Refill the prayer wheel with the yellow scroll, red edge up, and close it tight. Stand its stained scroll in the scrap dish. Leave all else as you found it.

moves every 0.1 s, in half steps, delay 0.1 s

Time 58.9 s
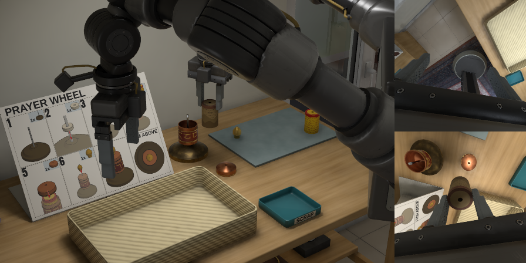C528 R503695650500600500589500454044e558608667 L463642489500600500524500597110e509572447

B488500472
R506502502 L505500504 B480501454
B475501443
R511500505 L511496507 B474501443
B478501453
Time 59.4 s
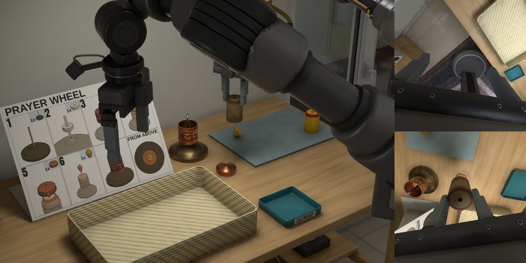C528 R525695660500600500583500444044e582609671 L466642505500600500535500594110e508572458

B486500469
R489502494
R486504496 L489510493
hold
R500502500
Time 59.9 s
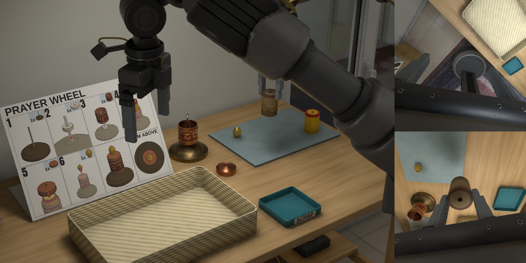C528 R544695666499600500577501436044e602609671 L472642517500600500544500590110e508572467

hold
hold
hold
L496504500
hold
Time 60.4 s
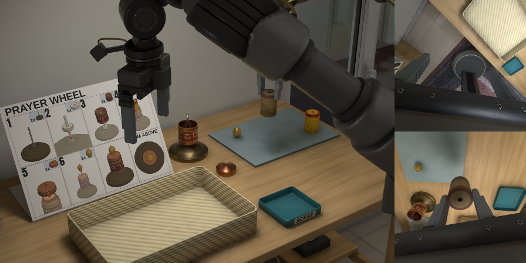C528 R544695666499600500577500436044e602608671 L472642517500600500544500590110e508572466

hold
hold
R505506470
R507514440
R510522409
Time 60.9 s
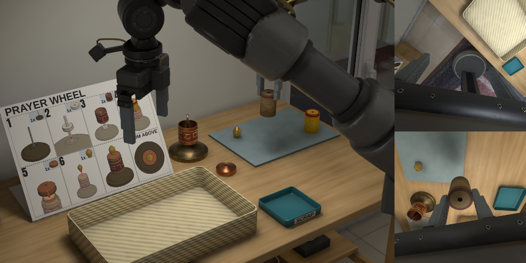C528 R544695664499600500577500436044e602609671 L472642517500600500543500590110e508572466

R514526391
R515526381
R515526379
R515528381e447502470
R515528381
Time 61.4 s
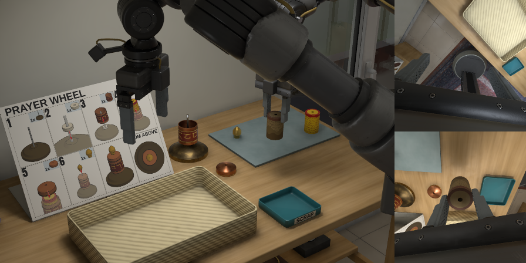C528 R547701639499600501577501436044e595611669 L472642517500600500543500590110e508572466

R515530381
R513534383
R514550393
R512566407
R509574437
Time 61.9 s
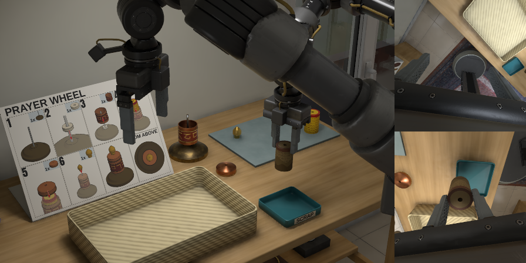C528 R550709610500600500577501436044e578616658 L472642517500600500543500590110e508572466

R503570468
R501546492
hold
R500504500
hold
